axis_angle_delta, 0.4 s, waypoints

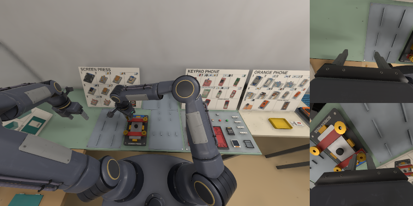R 386 190 76, 0 0 -100, 50 87 1, 27. L 336 456 141, -1 0 -100, 0 -100 0, 82. Base. Camera 48 5 665, 62 2 -79, 3 -100 0

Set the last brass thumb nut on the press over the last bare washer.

right position: 0.0 0.1 -0.9; rotation: -0.14 0.99 -0.07 0.3; gripper: 2.2
left position: 0.0 0.0 0.0
base: 0.0 0.0 0.0
